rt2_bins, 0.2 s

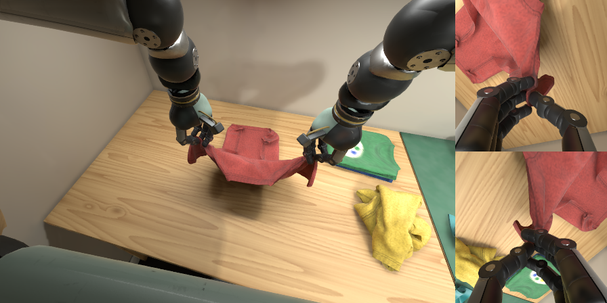R 453 -156 211, 13 1 -99, 78 61 11, 0, tips 0 -4 145, 23 -4 144, 0 11 149, -23 -5 144. L 453 151 212, 13 -1 -99, -80 59 -11, 0, tips 0 6 143, 23 -5 145, 0 -11 147, -23 -4 145. Base. Head 10 52. Camera 128 13 600, 60 11 -79, 17 -99 0

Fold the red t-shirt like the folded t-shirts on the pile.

0 131 127 132 131 124 110 255 128 128 128 128 128 128 128 128 128 128 128 128 130 130 132 126 124 146 255 128 128 128 128 128 128 128 128 128 128 128 128 128 128 128 128 128
